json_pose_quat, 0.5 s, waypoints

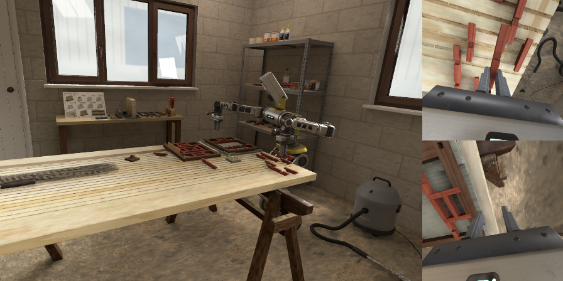R 499 -201 843, 1 0 -100, 25 -97 0, 40. L 273 488 832, 0 0 -100, -97 -25 0, 13. Base. Camera 1185 1880 1312, -29 -92 -25, -96 28 6
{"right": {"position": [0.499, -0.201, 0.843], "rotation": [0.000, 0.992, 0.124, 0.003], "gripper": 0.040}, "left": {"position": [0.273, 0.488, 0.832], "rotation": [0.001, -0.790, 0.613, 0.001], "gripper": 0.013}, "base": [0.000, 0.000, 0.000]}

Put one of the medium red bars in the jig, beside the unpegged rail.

{"right": {"position": [0.499, -0.200, 0.843]}, "left": {"position": [0.375, 0.317, 0.833], "rotation": [-0.001, -0.790, 0.613, 0.001], "gripper": 0.000}}
